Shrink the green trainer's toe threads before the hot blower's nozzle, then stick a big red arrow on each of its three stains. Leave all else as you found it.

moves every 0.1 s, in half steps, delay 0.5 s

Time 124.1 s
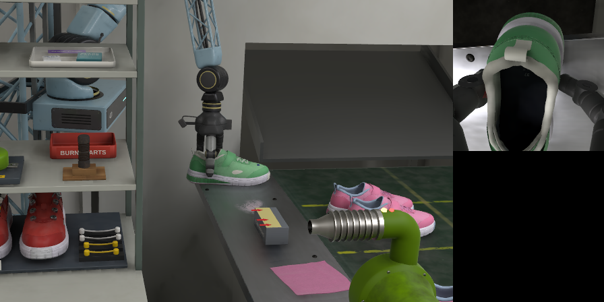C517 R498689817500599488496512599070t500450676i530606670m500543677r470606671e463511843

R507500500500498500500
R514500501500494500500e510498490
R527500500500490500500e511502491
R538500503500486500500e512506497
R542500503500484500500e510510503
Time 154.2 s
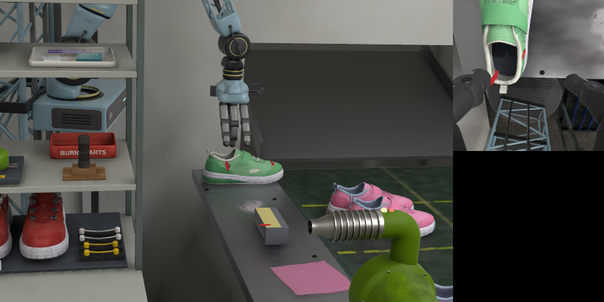C517 R512658806499600500517500401088t500443676i530625657m500554678r470624658e456489791

R500542517500498500500
R496530526
R494516533
R491512533
R493518527504500501500
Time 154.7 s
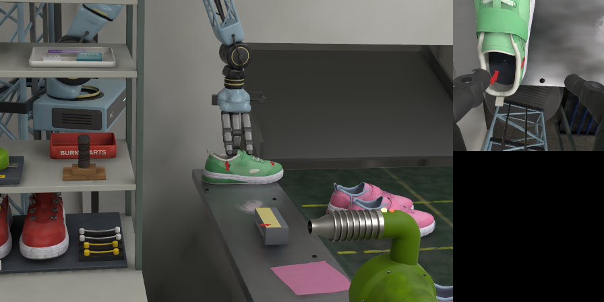C517 R514666806500600500520500402088t500443676i530625657m500554678r470624658e463493790

R496530519509500501500
R500540507512500501500
R499542502513500502500
R498542499513500502500
R500540497512500501500
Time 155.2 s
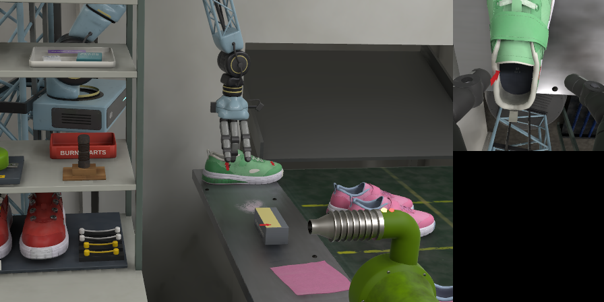C517 R512673814500600500520500402088t500443676i530625657m500554678r470624658e469497796

R501534498509500501500
R501526498
R498514499
hold
R500500500
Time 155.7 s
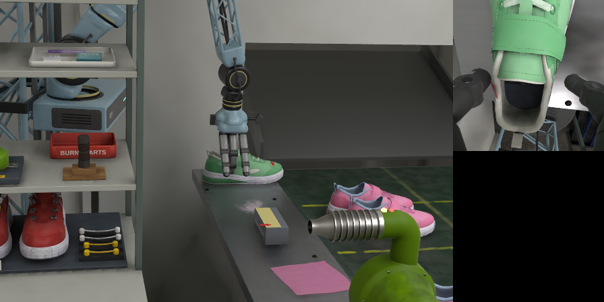C517 R512683815498599510520510403088t500443676i530625657m500554678r470624658e479504789

hold
hold
hold
hold
hold
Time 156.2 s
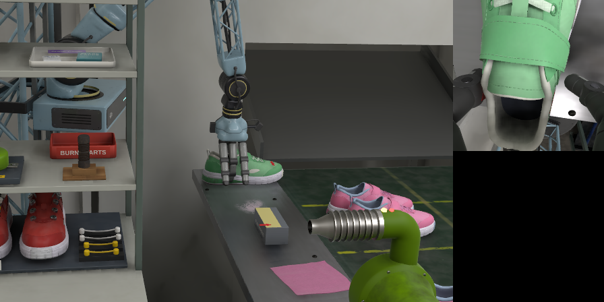C517 R512688815497599513520513403088t500443676i530625657m500554678r470624658e485509785

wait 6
Rt500503500m500497500
Rt500507500m500493500
Rt500510500m500490500
Rt500502500i500499501m500497500
Rt500503500i500494505m500495500r500497502
Ri500493506r500494505
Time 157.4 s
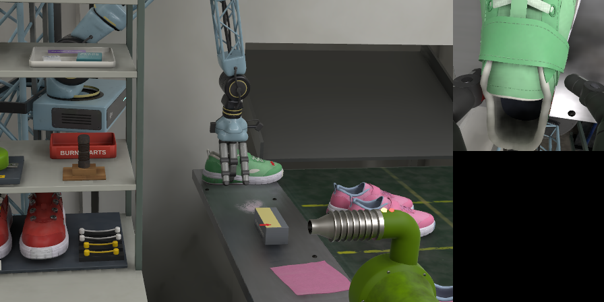C517 R512688815497599513520513403088t500443676i530625657m500554678r470624658e485509785

Rt500505499i500492506m500494499r500493506
Rt500505499i500492506m500494499r500496503
Rt500505499i500492506
Rt500505500i500493505m500494500r500499501
Ri500493505r500497502
